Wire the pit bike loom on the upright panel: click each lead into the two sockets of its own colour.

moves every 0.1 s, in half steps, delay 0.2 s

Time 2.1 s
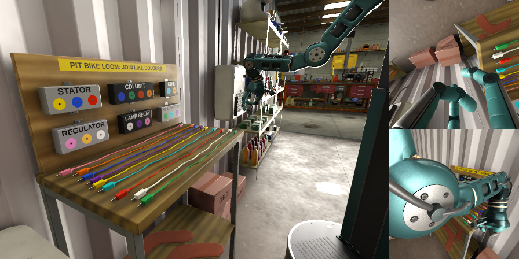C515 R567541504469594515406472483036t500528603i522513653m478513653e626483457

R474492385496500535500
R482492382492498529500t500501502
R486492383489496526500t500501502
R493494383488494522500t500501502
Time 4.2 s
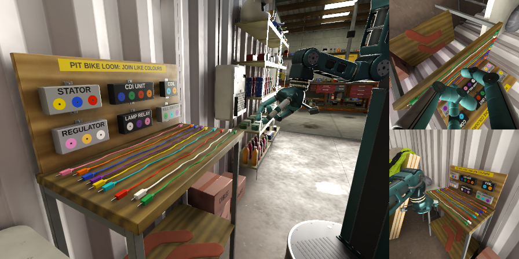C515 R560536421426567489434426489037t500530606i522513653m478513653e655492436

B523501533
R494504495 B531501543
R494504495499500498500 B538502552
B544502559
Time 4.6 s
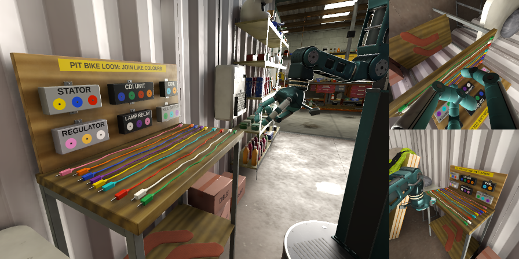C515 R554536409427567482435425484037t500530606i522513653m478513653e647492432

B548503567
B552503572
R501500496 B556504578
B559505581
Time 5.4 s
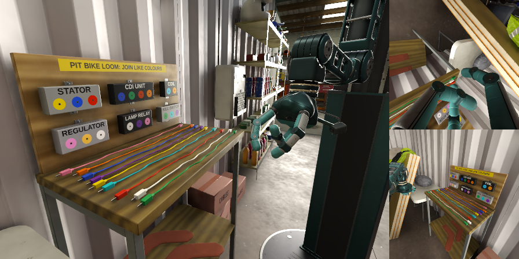C515 R537536342442567454447426458037t500530606i522513653m478513653e612492403

B555504574
B551504570
B546503564
B540503555
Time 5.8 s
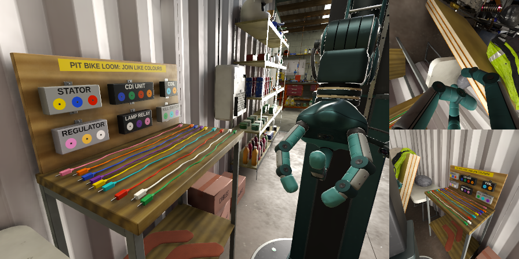C515 R539536307454567442458426448037t500530606i522513653m478513653e599492382

R501498504 B534502546
B528502537
B520501526
B512501517
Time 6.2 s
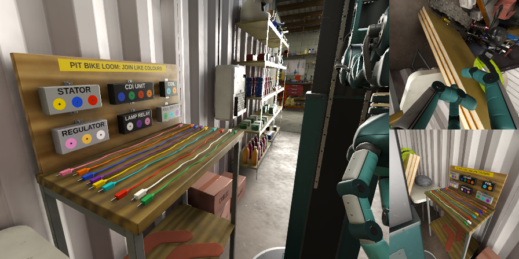C515 R545536284462567436466426442037t500530606i522513653m478513653e594492368

R499498504 B505501506
B502501498
B501501490
B502501481
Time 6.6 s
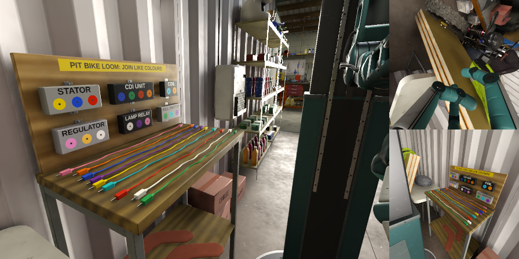C515 R546536280464567435467426441037t500530606i522513653m478513653e593492365

B504501473
R498502499 B506501464
B507501456
R498500501 B507501448
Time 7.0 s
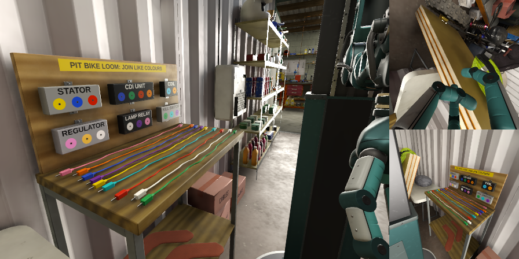C515 R538536284459567438463426444037t500530606i522513653m478513653e591492365

B508500441
B509500435
R498500501 B511500429
B511500423
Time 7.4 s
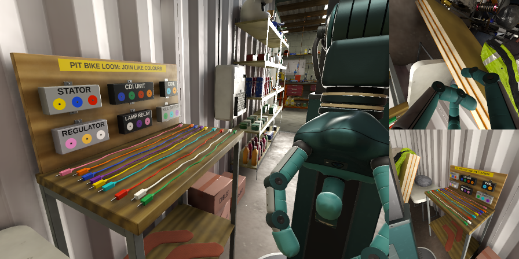C515 R520536294450567445455426450037t500530606i522513653m478513653e585492365

B512500418
B512500414
B513500412
B513500409
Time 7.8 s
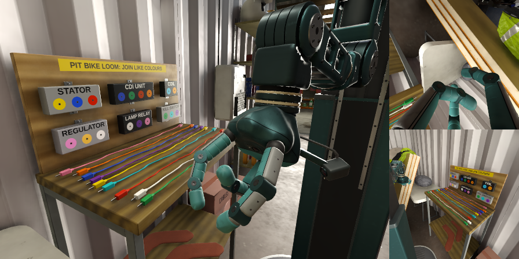C515 R499536310439567457445426461037t500530606i522513653m478513653e578492366

B513500408
B513500407
B514500407
R501500502 B514500408
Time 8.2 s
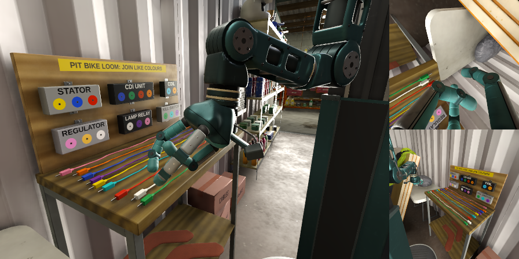C515 R480536335431567473437426476037t500530606i522513653m478513653e571492369

B513500409
B512500412
B512500416
B512500422
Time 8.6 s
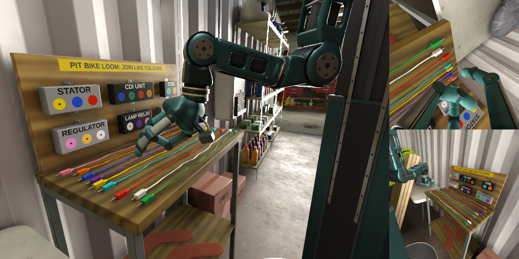C515 R468536363426567491433426492037t500530606i522513653m478513653e564492374

B511500427
R499500498 B510500432
B509500438
B509500446
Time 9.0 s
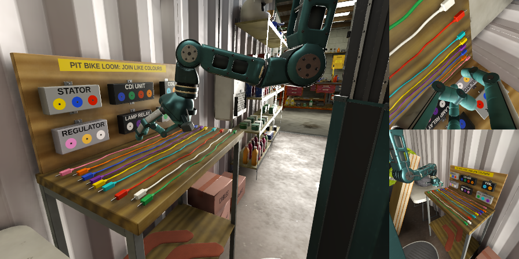C515 R464536388426567506433426506037t500530606i522513653m478513653e560492379

B507500454
B506500461
B505500470
R499498498 B504501480
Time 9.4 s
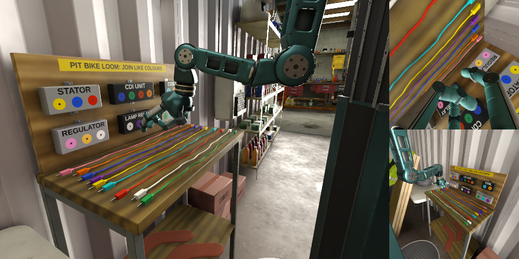C515 R464536405428567516435426515037t500530606i522513653m478513653e558492383

R499500498 B502501489
R499500498
R501500498
hold
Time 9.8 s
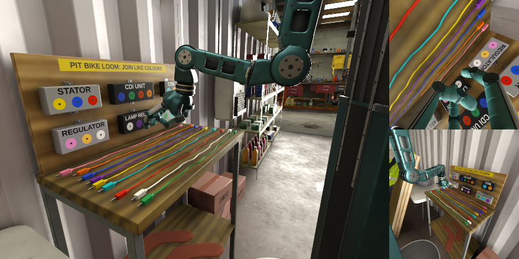C515 R464536410428567519435426518037t500530606i522513653m478513653e557492385

hold
hold
hold
hold
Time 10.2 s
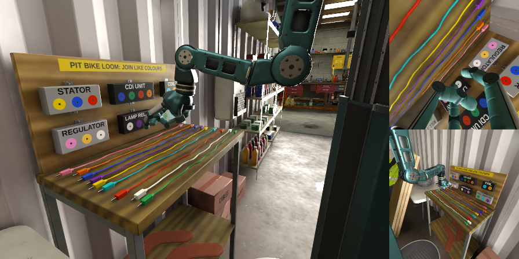C515 R464536409428567519435426517037t500530606i522513653m478513653e557492384

R483496491500496500500 B500500500
R463494480502492501500
R438490468502486501500
R421488459502482501500
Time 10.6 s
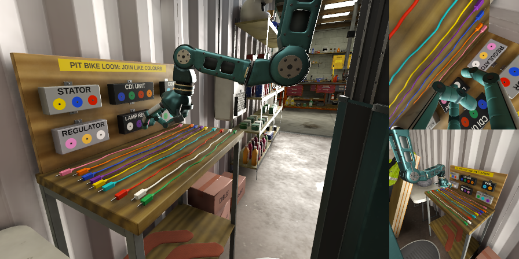C515 R460535407428567517435425515037t500530606i522513653m478513653e554492385

R404482451502478501500
R397482447505474503500
R394480444505472503500
R396480443503474503500
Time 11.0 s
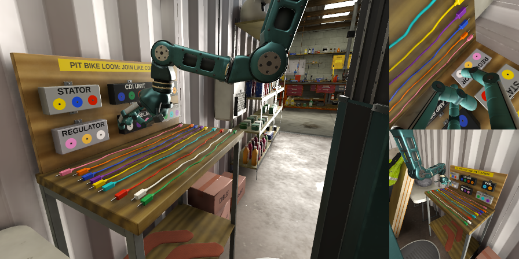C515 R441532398425565508435424503037t500530606i522513652m478513653e538489386

R401480448503476503500
R409484454503478503500
R424486460503480503500
R438488466501484502500
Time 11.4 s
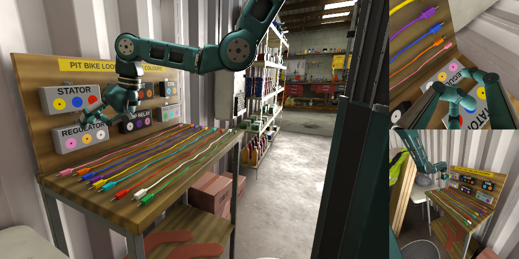C515 R420529387423564496437423490037t500530606i522513653m478513653e520481385

R458492477501490502500
R471494486501494502500
R485496492
R495498497500498500500
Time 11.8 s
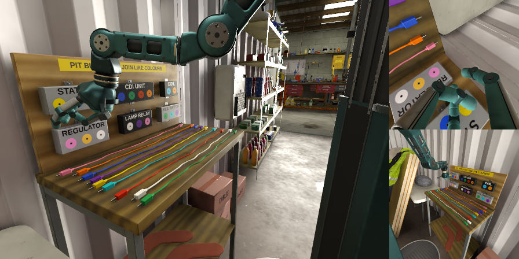C515 R410527382423563490439422484037t500530606i522513652m478513653e510474384

hold
hold
R500500500
R500508500e500508500
R500522500e500522500
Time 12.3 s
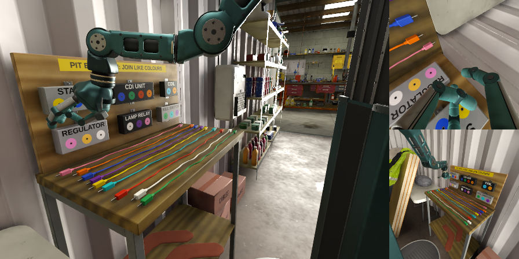C515 R409527382423563490439422483037t500530606i522513652m478513653e509473384

R500536500e500536500
R500548500e500542500
R500554500e500544500
R500550500e500544500
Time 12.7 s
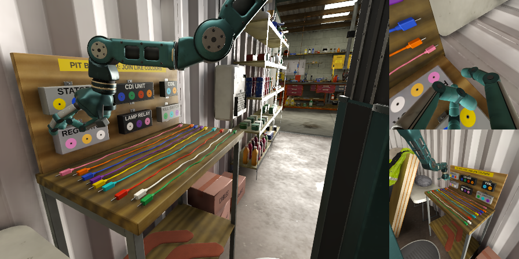C515 R409534381423563490439422483037t500530606i522513652m478513653e509480384

R500544500e500544500
R500542500e500544500
R500542500e500544500
R500542500e500544500
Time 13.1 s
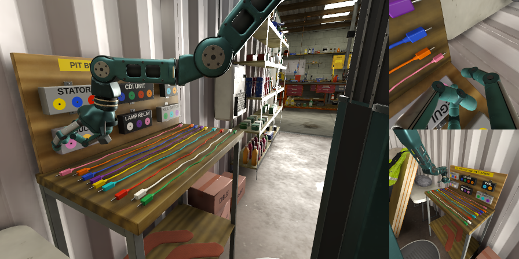C515 R409544381423563490439422483037t500530606i522513652m478513653e509489384

R500542500e500544500
R500540500e500544500
R500530500e500544500
R500514500e500528500
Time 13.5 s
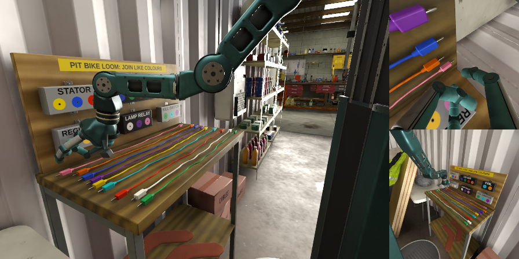C515 R409553381423563490439422483037t500530606i522513652m478513653e509498384

hold
R500500500
hold
hold
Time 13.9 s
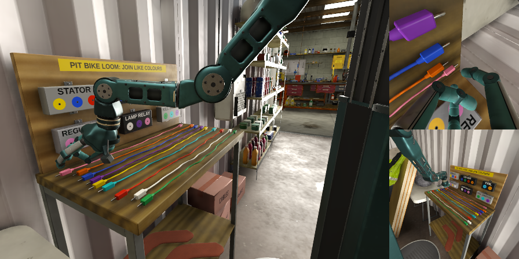C515 R409555381423563490439422483037t500530606i522513652m478513653e509501384

R493508496500502500500
R487514491500504500500
R485520490500504500500
R485524492500504500500
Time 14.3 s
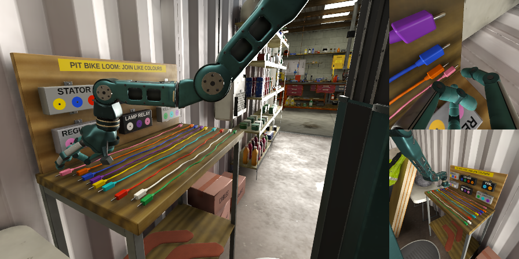C515 R408556381423563491439422484037t500530606i522513652m478513653e507500383

R488522495
R495518497
R499516498
R501518498t500498502
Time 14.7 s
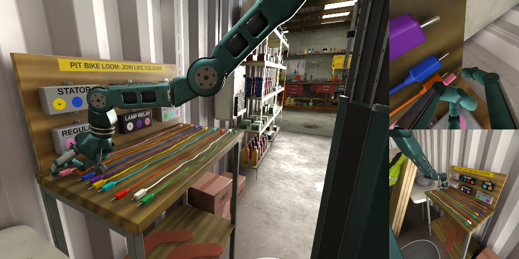C515 R405560380422562492439422485038t500531605i522513652m478513653e504497382

R505518496t500496502
R512516492t500493505
R518518491t500491508
R520518490500500500500t500491511
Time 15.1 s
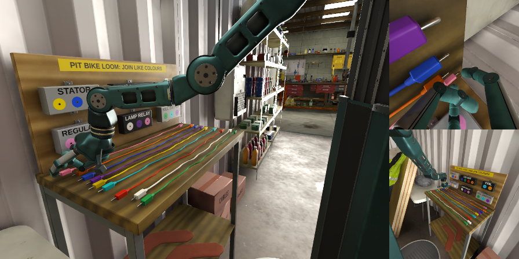C515 R406560379423563492439423485037t500530603i522513652m478513653e504497382

R514510492t500496508
R517508495500498500500t500503499m503499499
R517508501500488500500t500509489m506497499
R513508509500478500500t500512481m508495498
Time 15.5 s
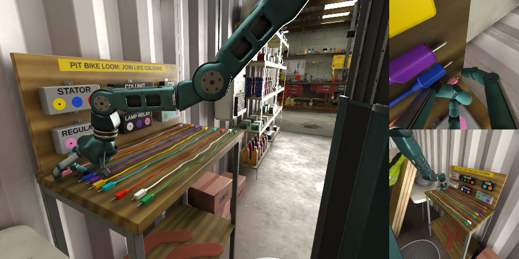C515 R409561377423563492439422484035t500524613i522513652m475514653e508501381

R511508516499472498500t500505494m511494497
R509508518499470498500t500499503m513493495
R509508518499470498500t500496508m513492494
R509510516499470496500m510494495
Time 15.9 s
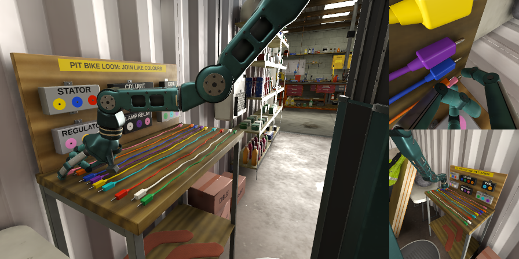C515 R411561379424562479443422473038t500532602i522513652m480512652e509502385

R507512517499470496500m505497498
R507512517499474496500m499501501
R508512512499484496500m492505504
Rm486508506
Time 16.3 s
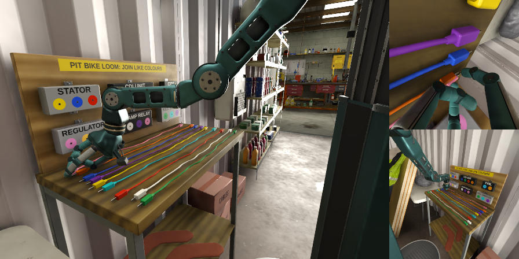C515 R412561381430562464450422463032t500530606i522513652m484509649e507500389

Rm485509505
R501510504501500498500m488507504
Rm497502501
R500500500m506496498
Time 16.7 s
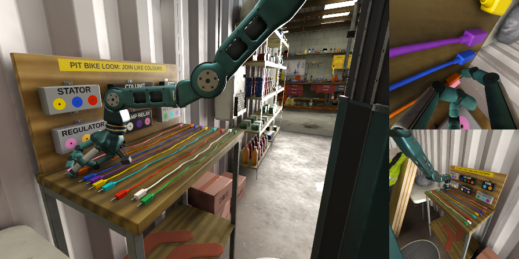C515 R412562382432563462450422461045t500530606i523513653m468518656e507500390

Ri498499500m510494497
Ri497498499m509495497
R500498500
R500484500i497498499m503498499
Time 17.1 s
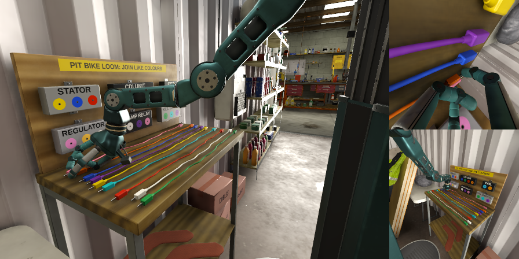C515 R412562382432563462450423461039t500530606i522513653m475514654e507499390

R500472500i499499500
R502468499500508500500i501501500
R504474501498514501500i502501501
R504482501498514501500
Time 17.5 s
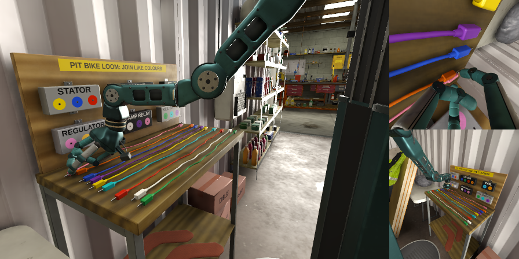C515 R412558382432563463449423462036t500530606i520512652m478513653e508501389

R501488502500510500500
hold
hold
hold
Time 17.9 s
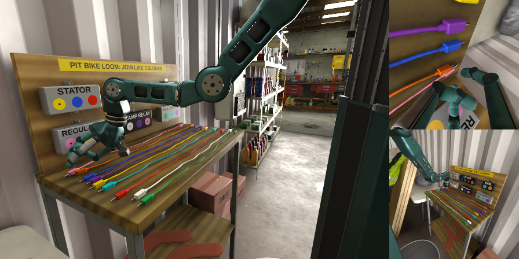C515 R413555383429563468446422466037t500530606i522512653m478513653e510502388

hold
R497506497500498500500
R494514495500494500500
R494520493500492500500
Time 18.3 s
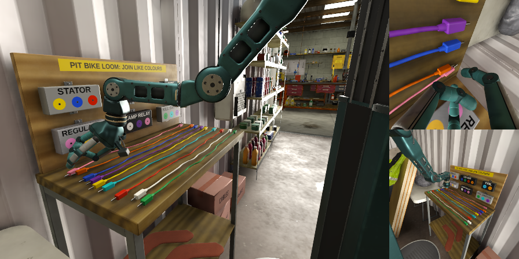C515 R413555383429563468447423466037t500530606i522512653m478513653e510502388

R494522495500494500500
R496522495
R497518497
R498512499
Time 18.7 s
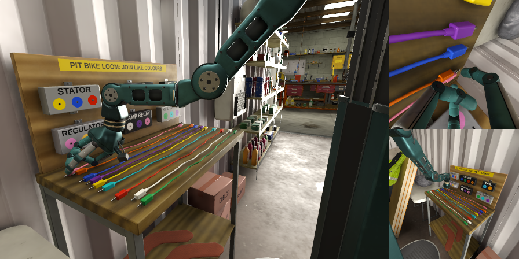C515 R412560381431563465448423464037t500530606i522512653m478513653e507500389

R500508500
R510506497
R518504497
R524500495
